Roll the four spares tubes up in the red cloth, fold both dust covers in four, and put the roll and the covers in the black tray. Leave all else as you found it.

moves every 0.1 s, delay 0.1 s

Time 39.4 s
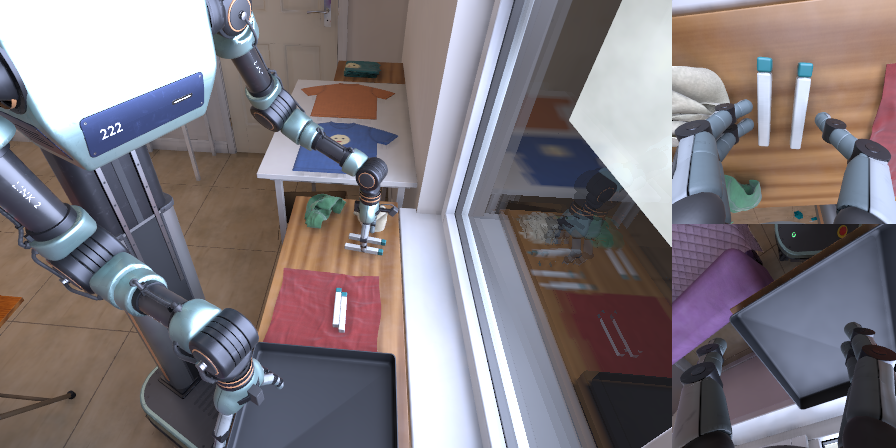C541 R461679320500600500553500585126t500425646i512574647m488574647e394623363 L525705462500600500476500403069t500544646i512458647m488458647e459614492

L500506499
L500507500
L499507500
L498507500
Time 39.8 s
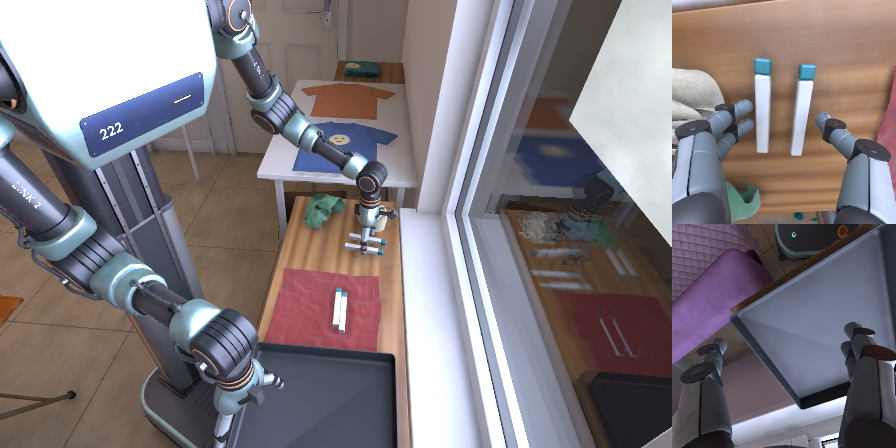C541 R461679320500600500553500585126t500425646i512574647m488574647e394623363 L525708462500600500476500403069t500544646i512458647m488458647e459615489

L499506500
L499503500
hold
hold
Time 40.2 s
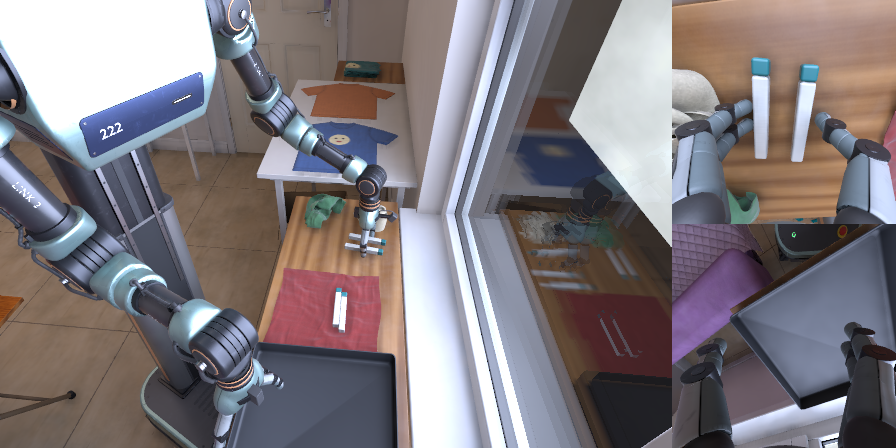C541 R461679320500600500553500585126t500425646i512574647m488574647e394623363 L525710462500600500476500403069t500544646i512458647m488457647e459615488

Lt500495500i500505500m500505500
hold
hold
Lt500495500i500505500m500505500
Lt500495500i500505500m500505500
